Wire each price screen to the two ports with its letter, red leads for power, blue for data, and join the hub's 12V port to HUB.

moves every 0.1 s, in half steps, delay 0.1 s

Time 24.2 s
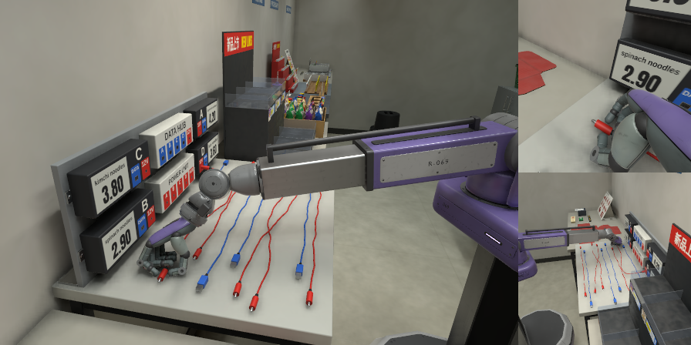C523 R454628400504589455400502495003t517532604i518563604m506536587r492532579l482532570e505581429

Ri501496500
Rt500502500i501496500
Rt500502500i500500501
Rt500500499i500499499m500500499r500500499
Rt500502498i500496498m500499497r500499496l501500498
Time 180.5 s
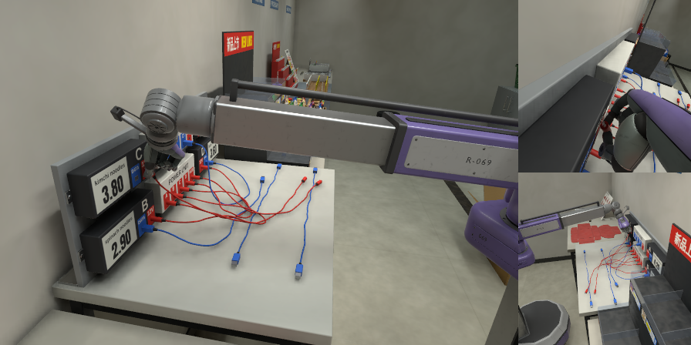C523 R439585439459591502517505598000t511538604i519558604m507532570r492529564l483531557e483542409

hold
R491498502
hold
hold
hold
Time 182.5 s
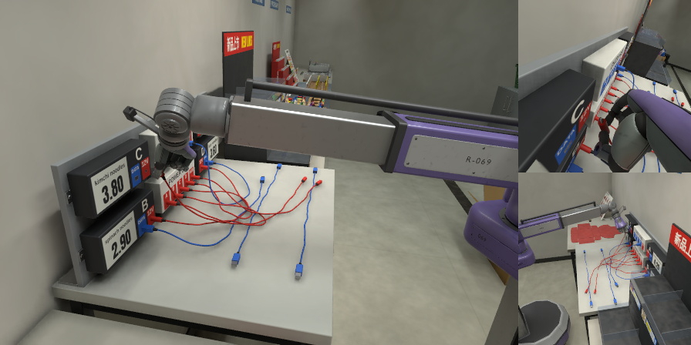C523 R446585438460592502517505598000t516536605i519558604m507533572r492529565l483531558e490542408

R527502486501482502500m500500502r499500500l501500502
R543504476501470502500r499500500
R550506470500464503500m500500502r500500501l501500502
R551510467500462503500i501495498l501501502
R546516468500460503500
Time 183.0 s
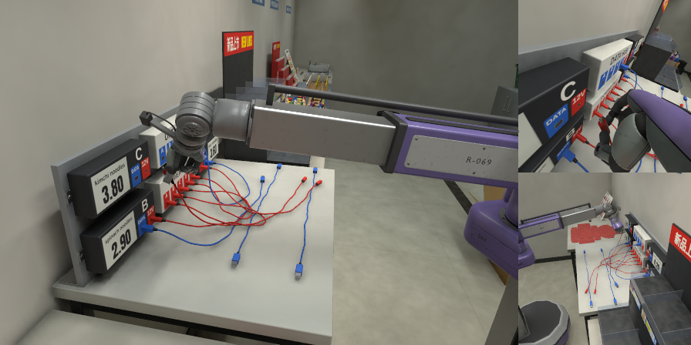C523 R453586433459591495499505600000t516536605i519558604m507533574r492529567l483530559e502543407

R540524470501460502500m500500501
R532532472500460503500
R524538473500460503500
R519544475500460503500
R517544476500460503500t501505497i501494497l501500501
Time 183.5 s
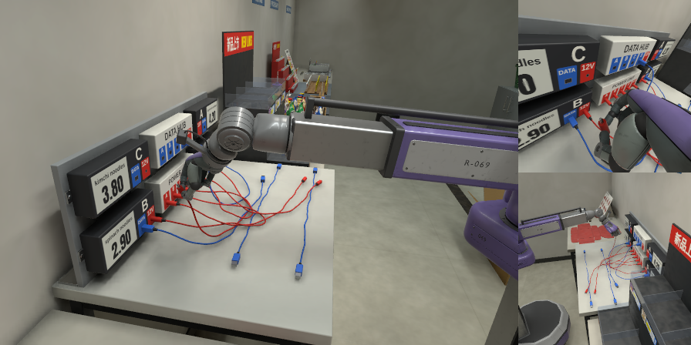C523 R462594424462590481462504592000t516536605i519559605m507533575r492530568l483531560e521552409

R517546476500460503500i501493496m500500498r499500498l501500500
R514546476498460501500t500506496m500500497r499500496l501500499
R514548476498460501500t500507496i501492496m500500496l501500498
R514546476498460501500t500507495m500500497
R516546475500460503500i501492496r500499497l501500499
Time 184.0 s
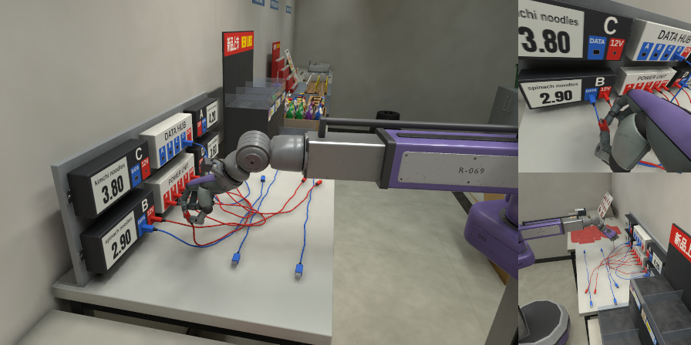C523 R466607417470590468432503574000t515536604i520558604m507533572r492530565l483531558e528563414

R513546474500460503500m500500498
R514550473498460501500
R508550471498466501500
R498548466498476501500
R491542463497486500500
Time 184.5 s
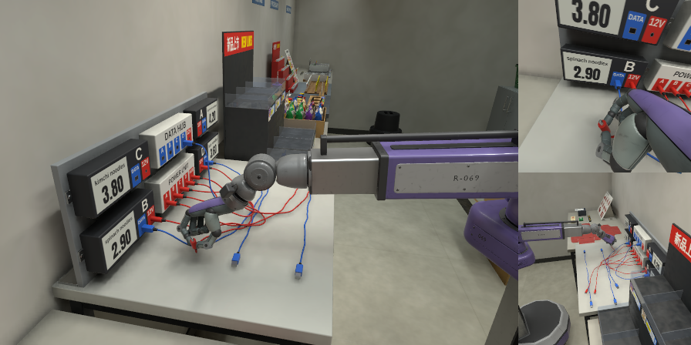C523 R469619409480589460412502548000t514537604i520558604m507533570r492529564l483531557e529574416

R490534467t502504497i500494496
R488528472t503502498i500496497m500500502r499501500l501500502
R489524473m500500504r499501501l501500503
R492516481t501501499i501497499m500500502l500500501
R497508492t498500500i500499500m500500498r500499499l500500499
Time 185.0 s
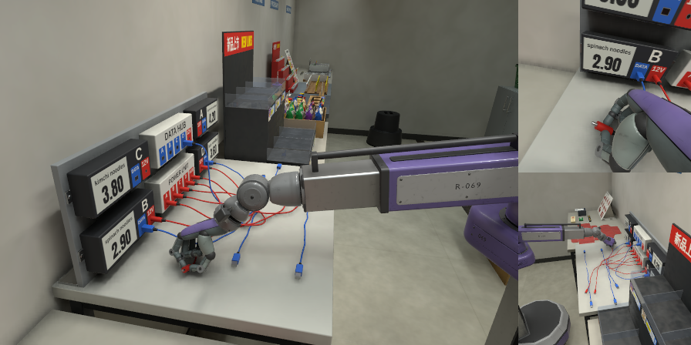C523 R466627401482589458410503544000t516537604i519558604m507533572r492529565l483531558e526580411

Ri500500501m500500497
Rt498499499i500501500
Rt499499499r500500499
Rt499498500i500501500
Rt500494500i500505501m500500501r500500501l501500501
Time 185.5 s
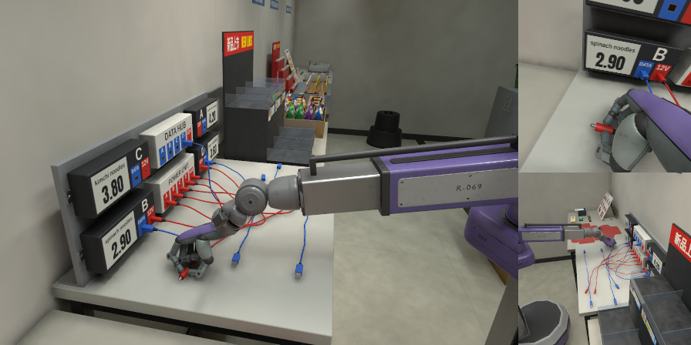C523 R465628401482589458410503544000t514535604i520560604m507533570r492529564l482530557e526581411

Rt501490501i499510501m500501508r500501505l500500502
Rt502489502i498509501m499502509r500501505l500501509
Rt503492501i499504500m499502509l500501506
Rt503496500i499500500m499503508r499501505l500501506
Rt502500499m500502508r499502508l500502508
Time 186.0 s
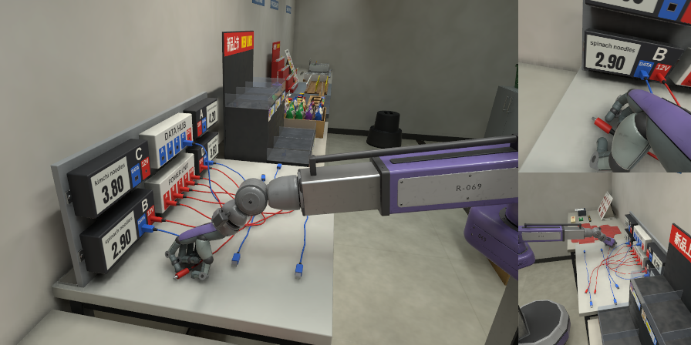C523 R465628401482589458410503544013t516523605i518568605m506534579r492530570l482531563e526581411

Rt501502498i500498499l500501507
Rt500506498i500496498m500500501r500500503l501501503
Rt500507498i501494497m500498496r500499496l502499496
Rt500507499i501494498r500499496l502499496
Rt500500501i499503502m500501503r500501502l500501502
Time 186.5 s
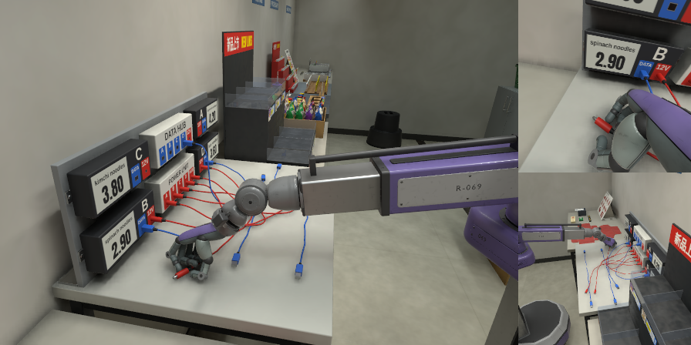C523 R465628401482589458410503544005t518529603i518564603m506535583r492530575l482531567e526581411

Rm500501503r500501503l500500504
Ri499505502
Rm500501502r500500501l500501502
R504490505
R508476514l500501501
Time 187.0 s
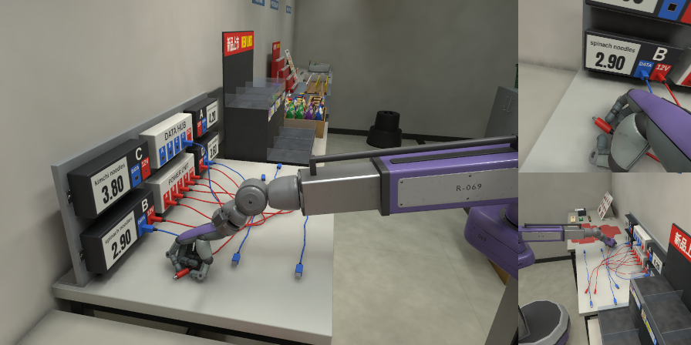C523 R465628401482589458410503544009t518528604i518567605m506536586r492531578l482532570e526580411

R513464523
R513458526
R511466520
R506482511
R502494503
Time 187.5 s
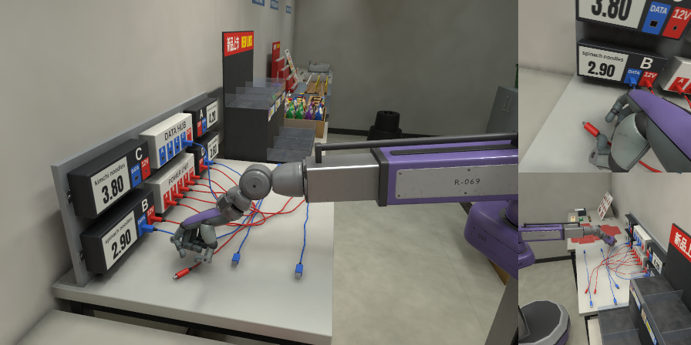C523 R468620406482589458411503545009t518528604i518567605m506536587r492531578l482532570e528574415

hold
hold
R499504496501512502500t500501500i500499500
R497512490501524502500t500504499i500496499m500499498r500499497l501500499
R495520484500532500500t500501500i500499500m499500500r500500499l500500501
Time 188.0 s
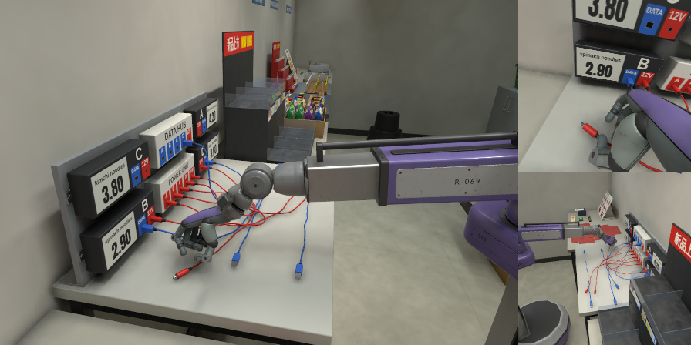C523 R467621405479589459413502549009t518528604i518567605m506536587r492531578l482532570e528574414

R493522485500534500500l500500501
R492530483500528500500m500501501
R492534486501520502500
R495524494
R499508498500504500500
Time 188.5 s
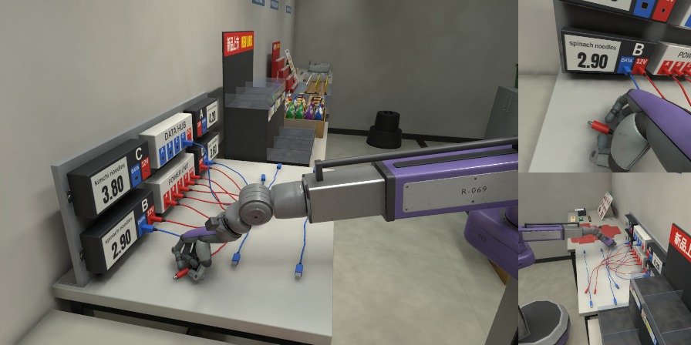C523 R465628402470589466427501568007t518529604i518566605m506536587r492531578l482532570e527581403

hold
Rt500502500i500499500
Rt500505500i500496500
R503502500
Rt500504500i501496500
Ri501496500
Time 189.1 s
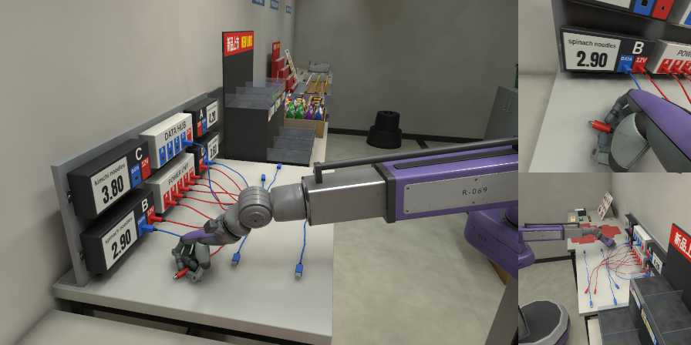C523 R465628402470589466427502569001t518533604i518562604m506537587r492531578l482532570e527581403

Ri501496500
Rt499502500i500496499
Rt500500499i500498499
Rt500503499i501496498m500499497r500499497l501500498
Rt500506497i501493496m500498496r500499496l502499496
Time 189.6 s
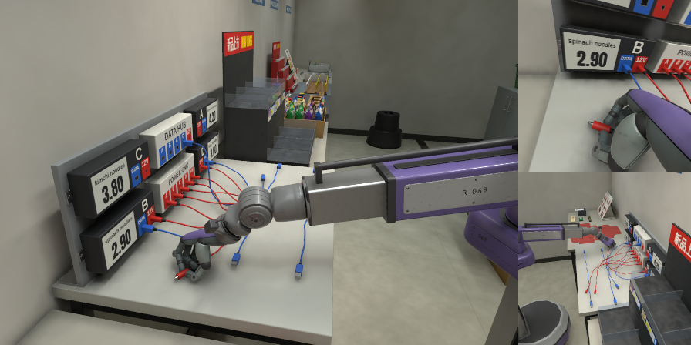C523 R465629402470589466427502568000t518534603i519559604m506537587r492531578l482532570e527581403

Rt500505498i501494497m500498496r500499496
R500500500t500506498i501494497m500498496r500499496l502500496
Rt500506497m500498496r500499496l502500496
Rm500498496r500499496
Rt500506497i501493496m500499496r500499496l501499496
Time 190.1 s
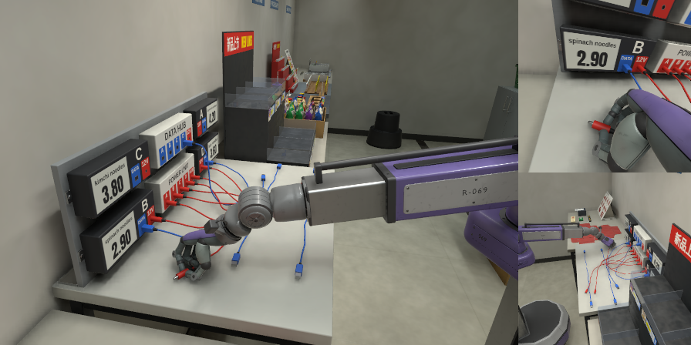C523 R465629401470589466427502568000t518536604i520558604m506534581r492530573l483531564e527581403

Rm500499496r500499496l500499496
Rm500499496r500499496
Rm500499496r500499496l500500497
Rm500499496r500499496
hold
R501486502500502500500m500500497r500500497l501501499
R501456504500508500500
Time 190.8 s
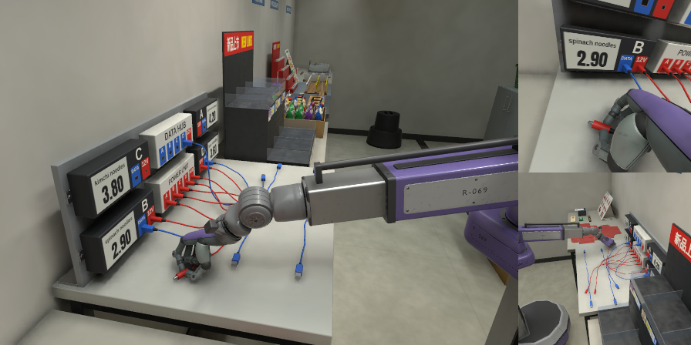C523 R465628401470589466427502568000t518536604i519558604m507532573r492528566l483530558e527581403

R498428514500518500500t500505497i501494497m500501498
R496416527500528500500t500503498i501495498r499501498
R492420542499534498500i500496498m500501501r499501499l500500502
R490426551499538498500i500495497m500500502l500500503
R489432557499542498500t500504498i501494497
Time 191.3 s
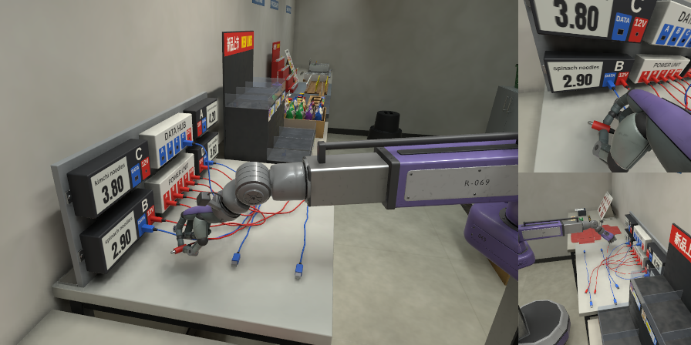C523 R463611408464589472443503582000t518536604i519559604m507533571r492529565l483531557e524565402

R489436557502542499500t500505497i501493496m501500500r500500498l501500501
R488436558502542499500m500500499l501500500
R486436557500542500500t500506496i501492495m500500498
R489436557499542498500l501500500
R489436557499542498500
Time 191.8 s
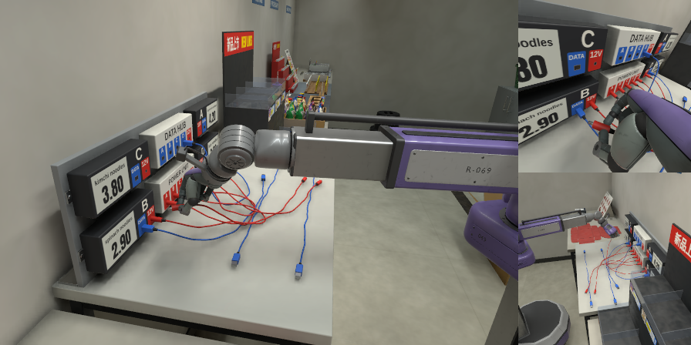C523 R460595423457589486476504597000t518536604i519558604m507532571r492529565l483531557e515551404

R479444555499542498500m500500499r500500498
R467454552500542500500
R455472540500538500500
R447490527500532500500
R454500516500522500500t500504498i501494497
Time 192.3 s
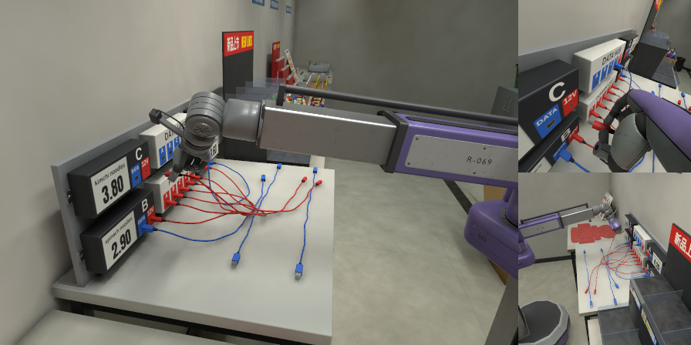C523 R452584435455590500511505599000t518536604i519558604m507532570r492529565l483531557e497542407

R477502506500510500500t500502499i501496498m500500502r499501499l500500502
Rm500500504r499501500l500500503
R503498500m500501505r499501501l500500504
Rr500500502l501500504
Rt500503497i501495497m500501503
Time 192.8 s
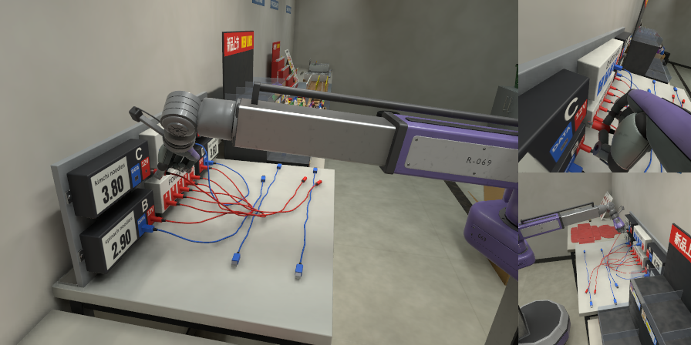C523 R447585437456590503518505598000t518536604i519559604m507533574r492529567l483531559e493543407

R492498503500504500500t500506496i501492496m500500499r500500499l501500501
R485498507500508500500m500499497r500500497l501500499
R484498505m500499496r500500496l501500498
R488496504r500500496
R494496502
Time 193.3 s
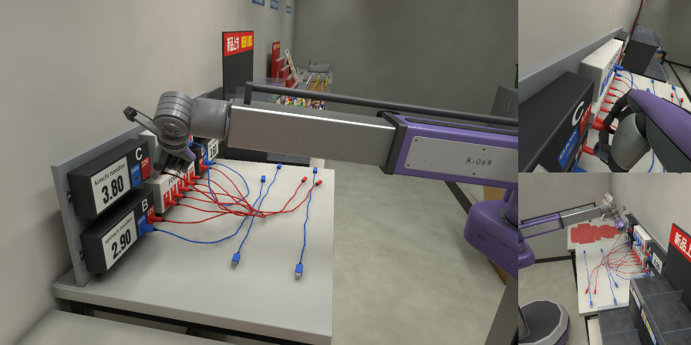C523 R444585438456590505521505598000t517536604i519558604m507532572r492529566l483531558e489543407

R497498502
R497498502t501506496m500500498r499500497l500500499
R496498501t501507496i502492495
Rt502508495i502491494
Rt502510494i502489493
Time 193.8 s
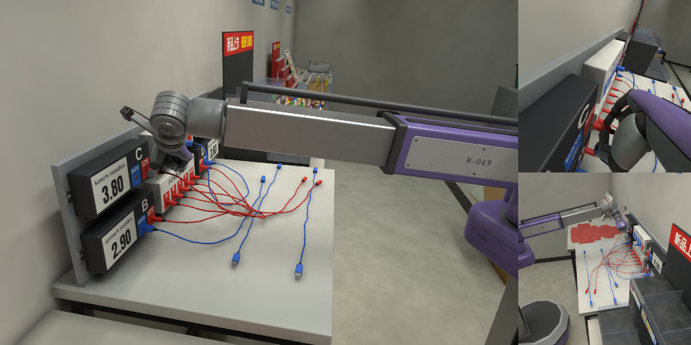C523 R443585438456590505522505598000t517536604i519558604m507532570r492529564l483531556e488543407

Rt502511493i502488492r500500499
Rt502513493i501487492
Rt503514491i500487491
hold
hold
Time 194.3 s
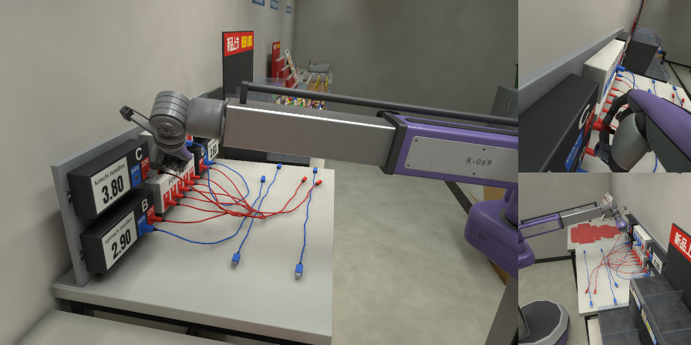C523 R443585438456590505522505598000t517537604i520557603m507532570r492529564l483531556e488543407

Ri502488492
hold
R497498502t504521485i504482487m500500501l501500502
R494498502t505525479i505478481l501500501
R492500503t505526479
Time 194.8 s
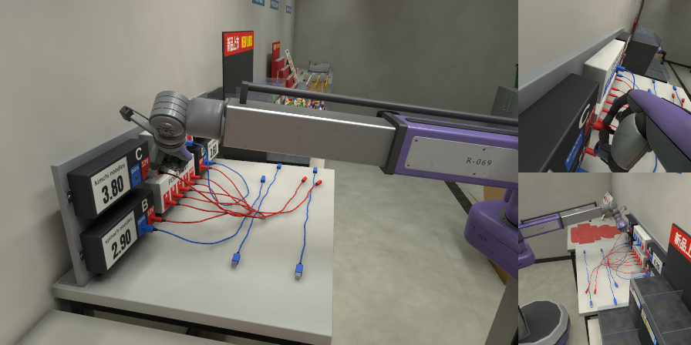C523 R443585438456590505521505598000t517537604i520557603m507532570r492529564l483531557e487543407

R492500503t506527478i506477480
R490500503i506477480
R488500504
R485500504
R485500504
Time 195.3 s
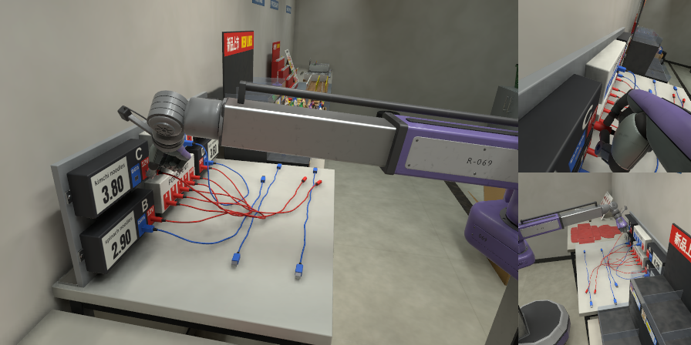C523 R442585438456590505522505598000t516537605i519557603m507532570r492529564l483531557e486543408

R482502504
R482502504
R481504505
R485502504
R482504504
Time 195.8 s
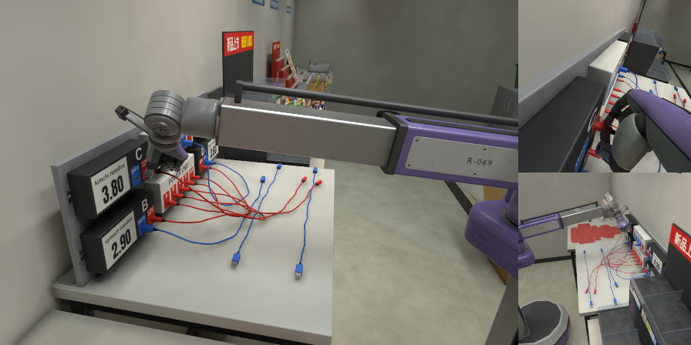C523 R441585438456589505522505597000t515538604i519557603m507532570r492529564l483531557e485543408

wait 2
R481504505
hold
R478504505
R481504505t507526478i506476478m500500499
R491502502
R503502500t506521485i505481484
R507500499t502508496i501493496m500500501r500500499
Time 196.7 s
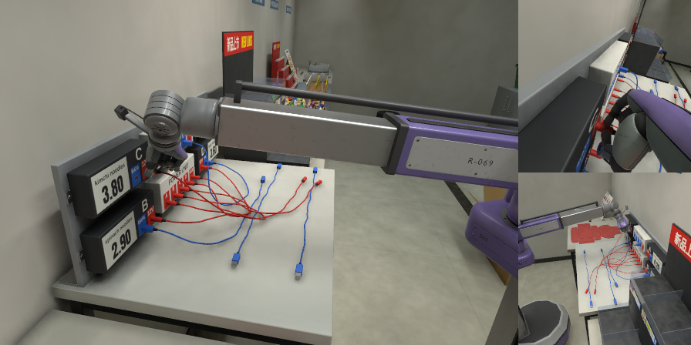C523 R441584438455589505522505597000t514538604i519557604m507532570r492529564l483531557e485543408

R510500500t499500500i500501500m500500501r500499500l501500500
Rt499499499r499500500l499500500
R506498501t499499499i500501500r500500499l499500500
Rt499499499i500501500r500501500l500500501
R507492499t499499499i499502500l501500500
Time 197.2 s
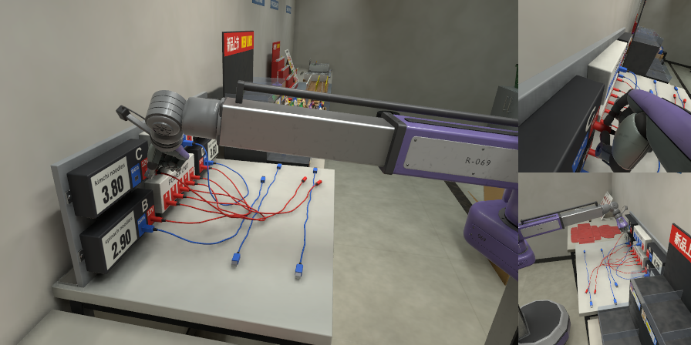C523 R441584438456590505521505598000t514536605i519559604m507532571r492528564l482530556e486542408

R519472498499494496500t500495500i499506501m500500502r500500502l501500502
R533450494497486490500t501491500i498509502m500501503r499501505l500500502
R554448498496476482500t503493500i499507501m499502511r499501506l500501508
R565460505498470478500m499502508l500500506
R565476525499468476500t502500500m499502507r500501504l500501506
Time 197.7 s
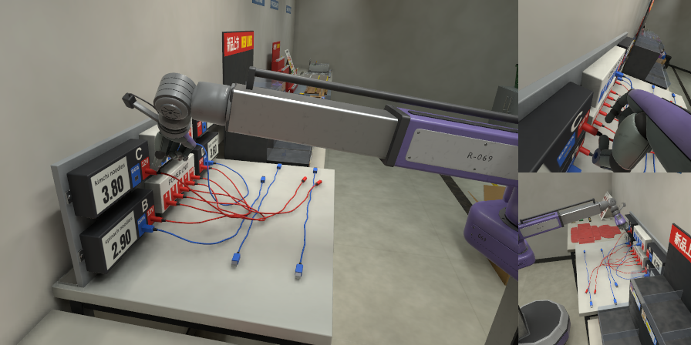C523 R448577437462592500513505599007t515528604i518567605m507533574r492529568l482530559e492535409

R556486545499468476500i500499500m500503505r500501503
R549496558500468474500i500499500m500501503r500501503
R545498566501468476500t501500500m500501503r500501503l500501502
R545500569504466476500m500501502r500501503l500501502
R543500570504466476500m500501503r500500504l500501505
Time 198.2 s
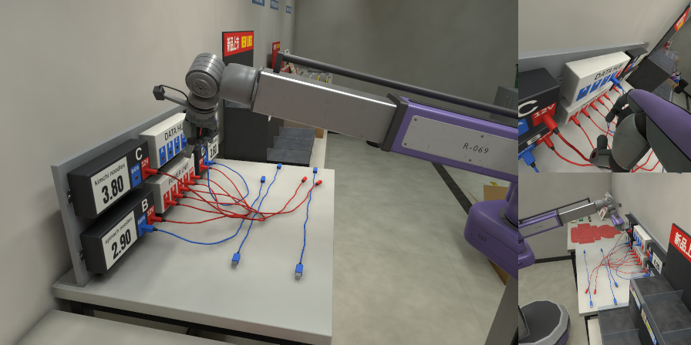C523 R464575450486599492483506598009t517528604i518568605m506536583r491531575l482532566e504529426

R544502572507466477500
R543502570507468477500
R545500569510468477500m500500502
R543500568511468478500m500500501
R545502569511468478500
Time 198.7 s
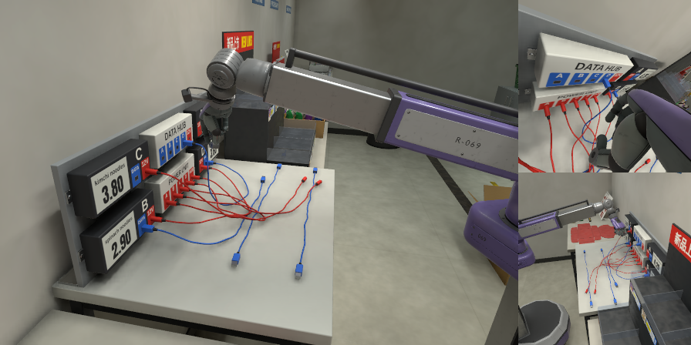C523 R475575468508600497456506590009t518528604i518567605m506536586r491531579l482532570e511529441

R545502569512468480500
R542504566515466480500
R544506565515466480500
R541512562516468482500
R540518560518468484500
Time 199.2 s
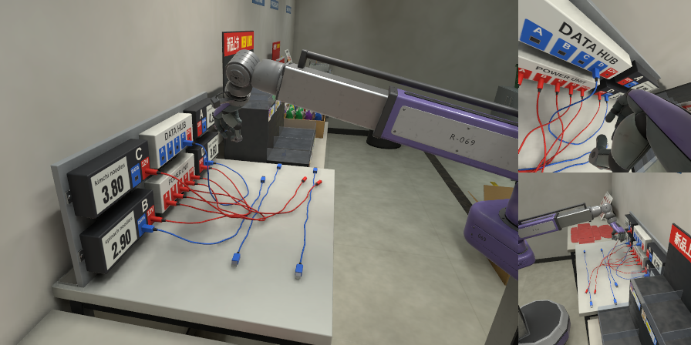C523 R486577485524596513433507574009t518528604i518567605m506536587r491531579l482532570e520531453

R538524557518468484500
R535530554519466485500
R533540551520466487500
R532546546520468487500
R529552543521468488500
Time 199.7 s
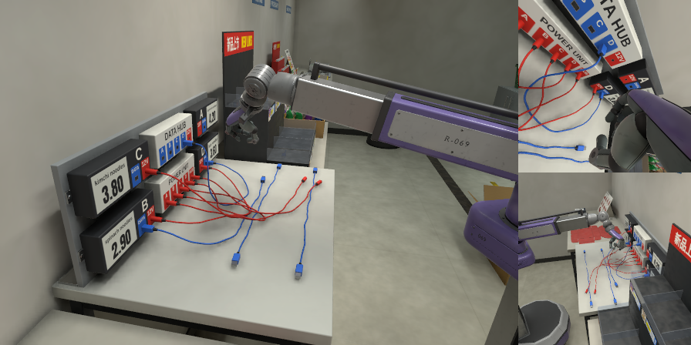C523 R495585500530588536415507553009t518528604i518567605m506536587r491531579l482532570e529542461

R527556540523466490500
R528562539523466490500
R528562539524468491500
R527564540523468494500
R527566540522468495500
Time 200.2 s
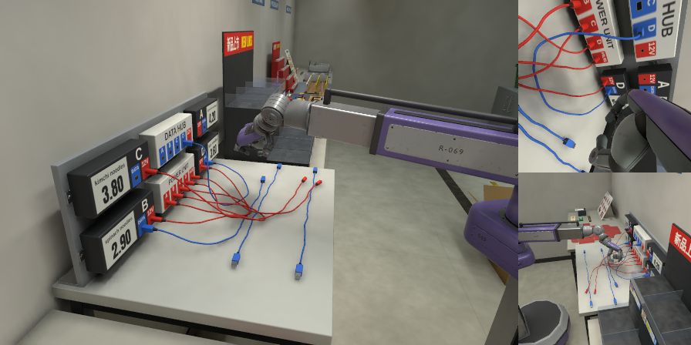C523 R502599512523576561404507528009t518528604i518567605m506536587r491531579l482532570e541559465

R530568540523466497500
R531568542523468497500
R528562539522472498500
R522548531516478500500
R514526517508486501500
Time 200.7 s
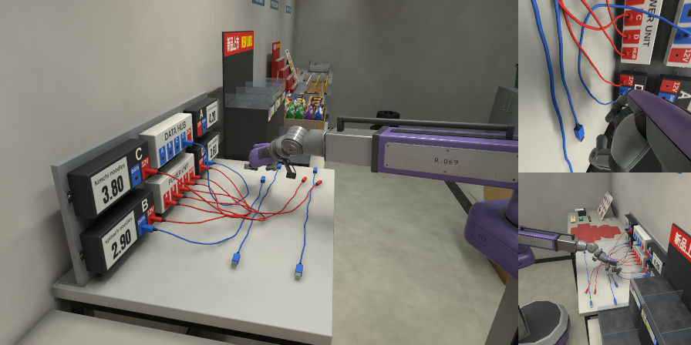C523 R508616522507562578400507503009t518528604i518567605m506536587r491531579l482532570e554578472

hold
R500500500
hold
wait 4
R500500497
hold
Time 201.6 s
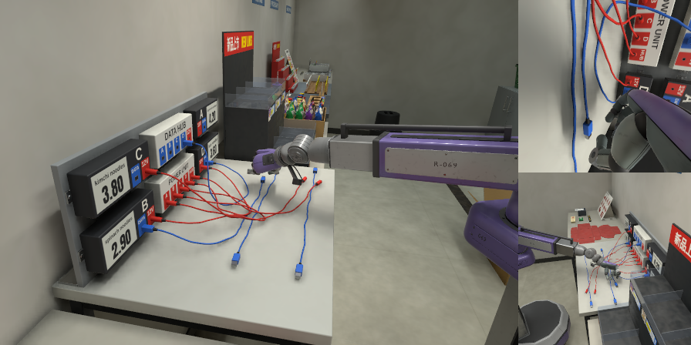C523 R509618524503560580400507499009t518528604i518567605m506536587r491531579l482532570e555579473

hold
R500498500
hold
R499508506500504500500
R498524514502512499500
R498536520502516499500
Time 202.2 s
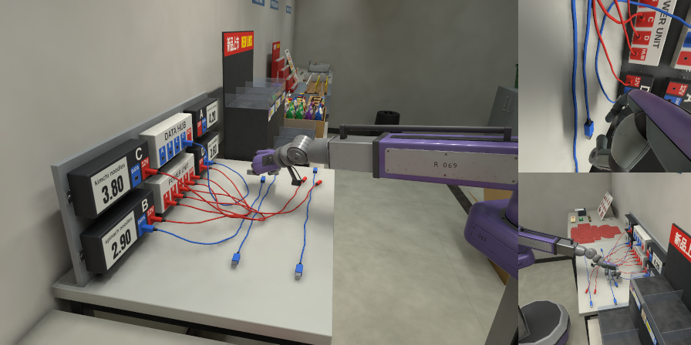C523 R509620525506560580400507502009t518528604i518567605m506536587r491531579l482532570e553581473

R498540520500512500500
R500530513
R502514506500502500500
hold
hold
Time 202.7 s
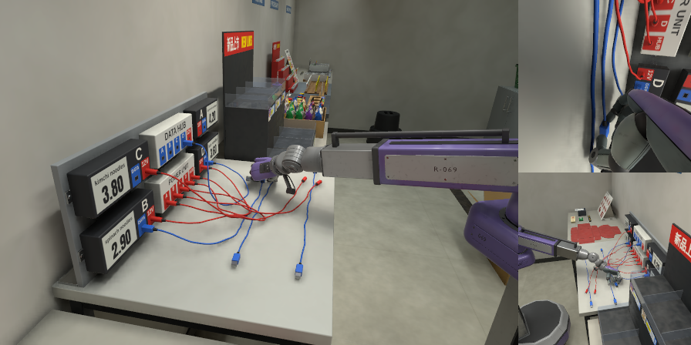C523 R508626528511560579401507508009t518528604i518567605m506536587r491531579l482532570e551586474

R500500500t500504500i501497500
Rt500505500i501495500
hold
Rt500503500i501495499
Ri501495499
Ri501495499
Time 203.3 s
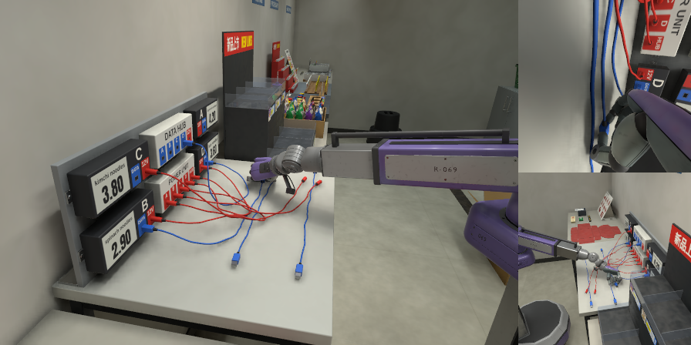C523 R508626528511560579401507508002t518533604i518563605m506536587r491531579l482532570e551586475

Rt500501500i500498500
Rt500500499i500498499m500500499r500500499
Rt500503497i500496497m500499496r500499496l501499498
Rt501505496i501494496m500498496l502499496
R502500499t501504498i501496498m500498496r500499496
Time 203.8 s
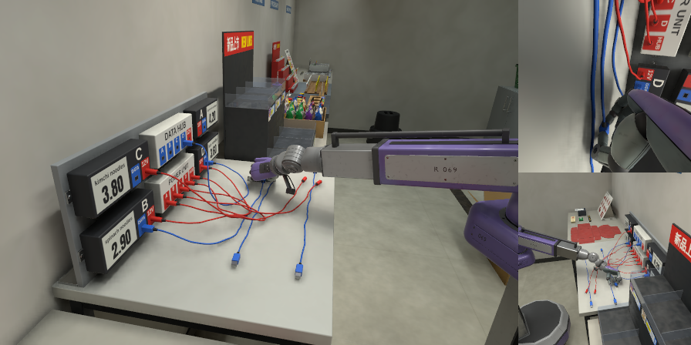C523 R508627528511560579401507508000t518534603i519560604m506536584r492531577l482532569e551586475

R502500499t500503499m500498496r500499496l502499496
Rt500502499m500498496r500499496l501499496
Rm500499496r500499496
Rt500503498i501495498m500499496r500499496l500500497
Rm500499496r500499496l501500498
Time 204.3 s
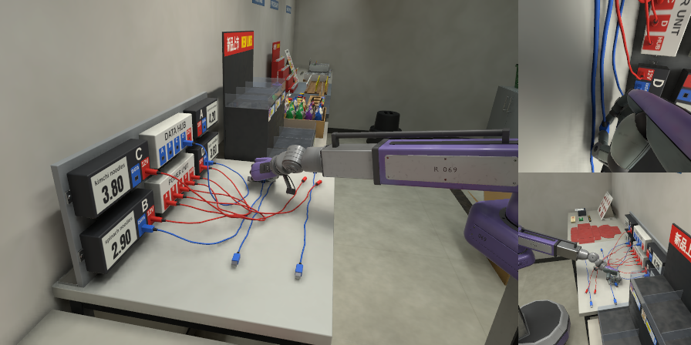C523 R508627528511560579401507508000t518535604i519560604m507533577r492529571l483530562e551586474

Rt500504498i501494497m500499496r500499496l501500497
Ri501493497m500499496r500499496
Rt500505497m500500496r500499496l500500498
R500496500t500506497i501492496
R500472500500496500500t501509495i502489494m500500497r500500497l500501499
R499444498500492500500t501508495i502490494m500500498l500501499
R498420494500486500500t500505497i501494497m500500498
